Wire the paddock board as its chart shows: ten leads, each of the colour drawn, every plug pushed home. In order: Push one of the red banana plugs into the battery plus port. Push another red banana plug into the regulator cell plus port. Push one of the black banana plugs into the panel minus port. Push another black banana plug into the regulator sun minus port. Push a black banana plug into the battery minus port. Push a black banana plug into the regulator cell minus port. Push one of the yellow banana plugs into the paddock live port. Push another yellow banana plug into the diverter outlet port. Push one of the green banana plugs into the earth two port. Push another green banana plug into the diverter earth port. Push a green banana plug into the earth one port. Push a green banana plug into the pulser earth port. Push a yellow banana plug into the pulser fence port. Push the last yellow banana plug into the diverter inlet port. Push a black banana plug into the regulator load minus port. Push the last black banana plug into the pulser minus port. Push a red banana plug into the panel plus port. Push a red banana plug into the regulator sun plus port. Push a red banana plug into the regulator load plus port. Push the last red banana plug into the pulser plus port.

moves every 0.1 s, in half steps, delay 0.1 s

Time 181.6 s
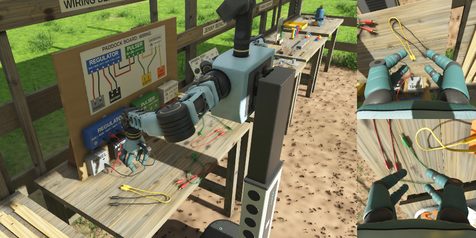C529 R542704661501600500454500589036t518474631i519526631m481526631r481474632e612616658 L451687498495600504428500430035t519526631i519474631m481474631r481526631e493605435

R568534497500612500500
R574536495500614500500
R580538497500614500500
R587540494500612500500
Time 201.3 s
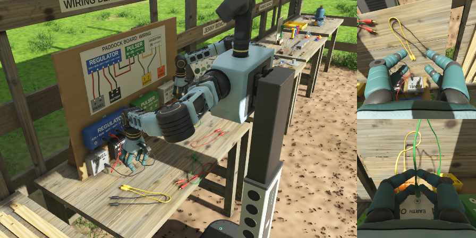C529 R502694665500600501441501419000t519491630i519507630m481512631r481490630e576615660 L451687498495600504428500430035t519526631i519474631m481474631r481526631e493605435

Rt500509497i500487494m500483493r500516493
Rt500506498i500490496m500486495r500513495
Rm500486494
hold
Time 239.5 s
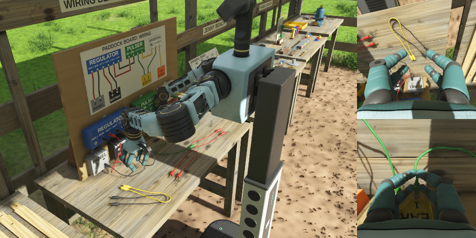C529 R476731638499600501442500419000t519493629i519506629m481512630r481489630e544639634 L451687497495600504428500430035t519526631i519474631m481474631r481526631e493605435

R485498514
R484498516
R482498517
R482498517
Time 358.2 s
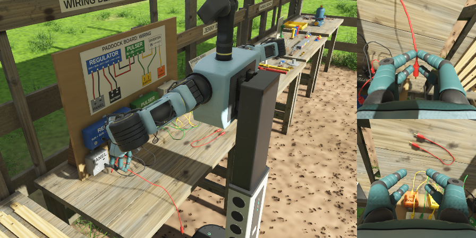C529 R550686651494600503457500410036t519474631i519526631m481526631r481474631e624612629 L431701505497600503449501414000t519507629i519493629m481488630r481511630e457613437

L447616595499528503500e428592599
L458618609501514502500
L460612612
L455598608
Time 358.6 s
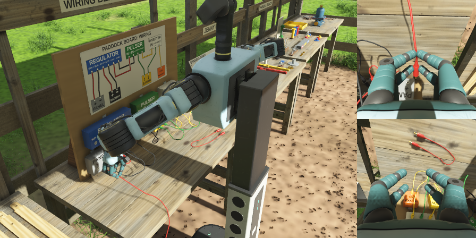C529 R549687651494600502457500410036t519474631i519526631m481526631r481474631e624612629 L422721523498600503442501419000t519507629i519493629m481488630r481511630e446629454

L449580598
L446552581
L451528562
L467510538
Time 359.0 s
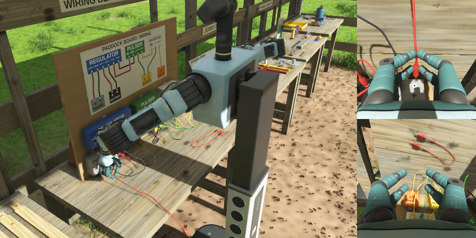C529 R549687651494600502457500410036t519474631i519526631m481526631r481474631e624612629 L413730534498600503442501419000t519507629i519493629m481488630r481511630e442638471

hold
hold
hold
hold
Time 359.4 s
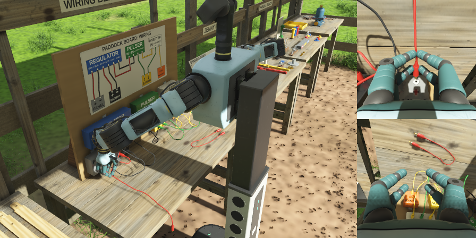C529 R550687651494600502457500410036t519474631i519526631m481526631r481474631e624612628 L411730537497600503441501419000t519507629i519493629m481488630r481511630e442639474

hold
hold
L500500500
L500502500
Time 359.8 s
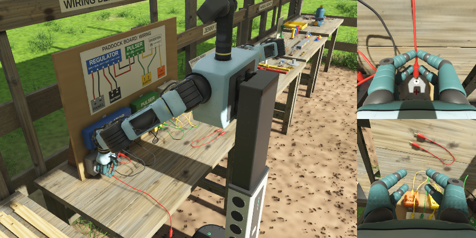C529 R549687651494600502457500410036t519474631i519526631m481526631r481474631e624612629 L411730537497600503441501419000t519507629i519493629m481488630r481511630e442639474

hold
hold
hold
hold
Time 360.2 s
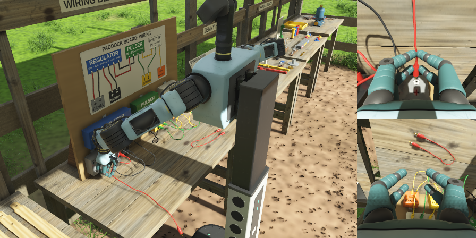C529 R549687651494600502457500410036t519474631i519526631m481526631r481474631e624612629 L411731537497600503441501419000t519507629i519493629m481488630r481511630e442640474

hold
hold
hold
hold
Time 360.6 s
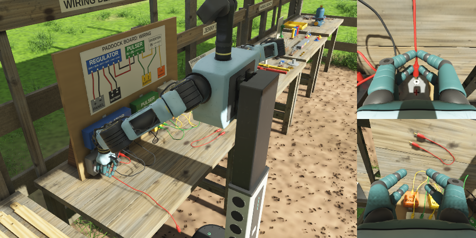C529 R549687651494600502457500410036t519474631i519526631m481526631r481474631e624612629 L411731537497600503441501419000t519507629i519493629m481488630r481511630e442640474

hold
hold
hold
hold
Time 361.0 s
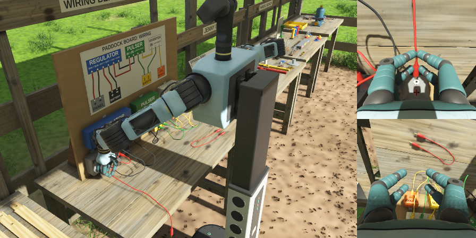C529 R549687651494600502457500410036t519474631i519526631m481526631r481474631e624612629 L411731537497600503441501419000t519507629i519493629m481488630r481511630e442640474

hold
hold
hold
hold
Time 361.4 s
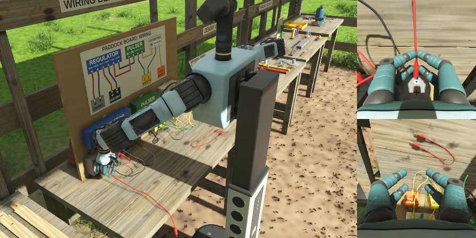C529 R549687651494600502457500410036t519474631i519526631m481526631r481474631e624612629 L411731537497600503441501419000t519507629i519493629m481488630r481511630e442640474

hold
hold
hold
hold
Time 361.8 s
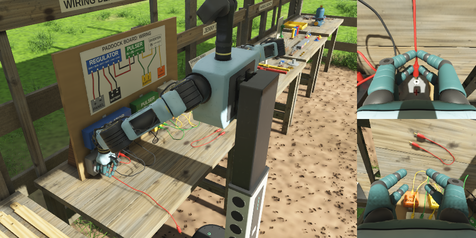C529 R549687651494600502457500410036t519474631i519526631m481526631r481474631e624612629 L411731537497600503441501419000t519507629i519493629m481488630r481511630e442640474

hold
hold
hold
hold
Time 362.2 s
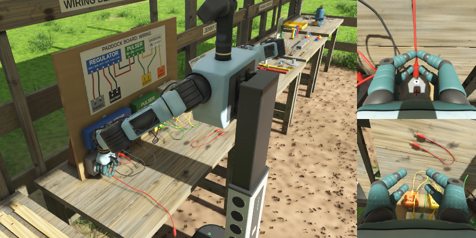C529 R549687651494600502457500410036t519474631i519526631m481526631r481474631e624612629 L411731537497600503441501419000t519507629i519493629m481488630r481511630e442640474

hold
hold
hold
hold
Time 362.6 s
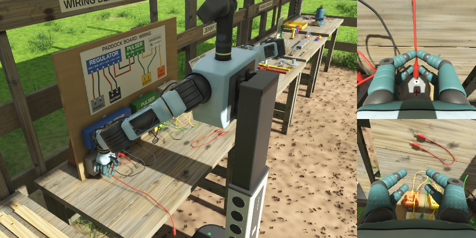C529 R549687651494600502457500410036t519474631i519526631m481526631r481474631e624612629 L411731537497600503441501419000t519507629i519493629m481488630r481511630e442640474

hold
hold
hold
hold
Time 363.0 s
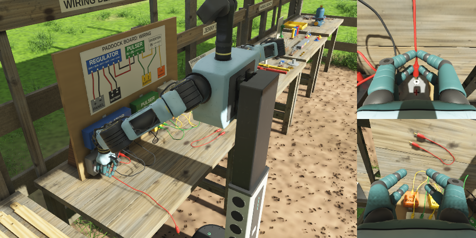C529 R549687651494600502457500410036t519474631i519526631m481526631r481474631e624612629 L411731537497600503441501419000t519507629i519493629m481488630r481511630e442640474

hold
hold
hold
hold
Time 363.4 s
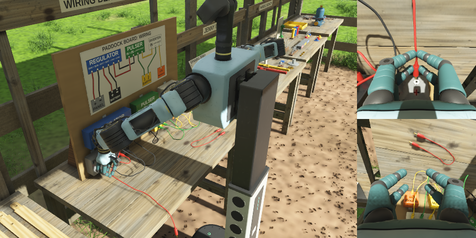C529 R549687651494600502457500410036t519474631i519526631m481526631r481474631e624612629 L411731537497600503441501419000t519507629i519493629m481488630r481511630e442640474

hold
hold
hold
hold
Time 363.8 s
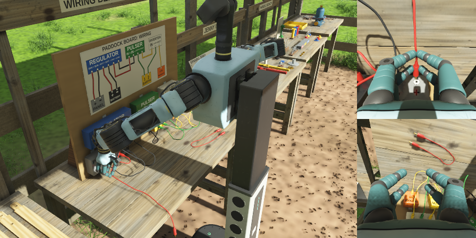C529 R549687651494600502457500410036t519474631i519526631m481526631r481474631e624612629 L411731537497600503441501419000t519507629i519493629m481488630r481511630e442640474

hold
L500498500498500501500
L497498502497498499500
L493496504495496499500
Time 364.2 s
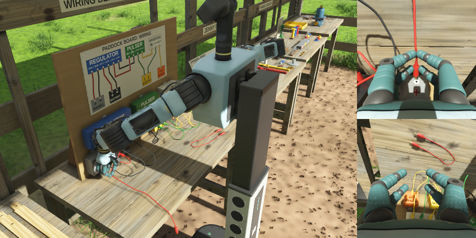C529 R549687651494600502457500410036t519474631i519526631m481526631r481474631e624612629 L411731537497600503442500419000t519507629i519493629m481488630r481511630e442640475

L490498506496496498500
L490498506
L490498506
L491498505
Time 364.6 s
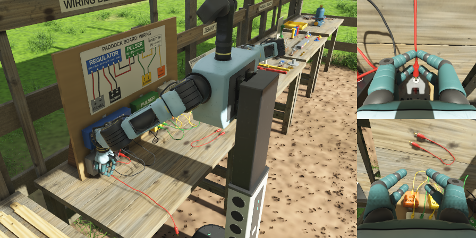C529 R549687651494600502457500410036t519474631i519526631m481526631r481474631e624612629 L409730539498600501443500418000t519507629i519493629m481488630r481511630e441640478

L490498503
L493500504
L495500503
Lr500473485
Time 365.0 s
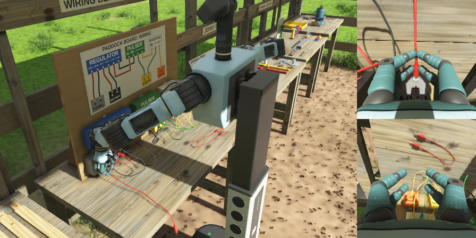C529 R549687651494600502457500410036t519474631i519526631m481526631r481474631e624612628 L407730539498600501443500418000t519507629i519493629m481488630r481511630e441640479

hold
L500498500
hold
hold
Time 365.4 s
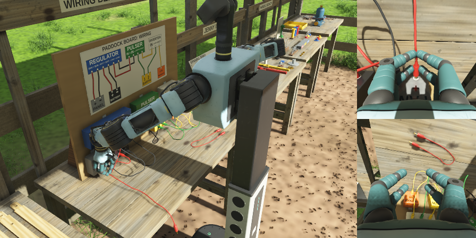C529 R549687651494600502457500410036t519474631i519526631m481526631r481474631e624612629 L407730540498600501443499418000t519507629i519493629m481488630r481511630e441640479

hold
L498498501t500483490i500528481m500532480r500467479
L495500503t500482489i500529480m500533479r500466478
L491500505m500533478
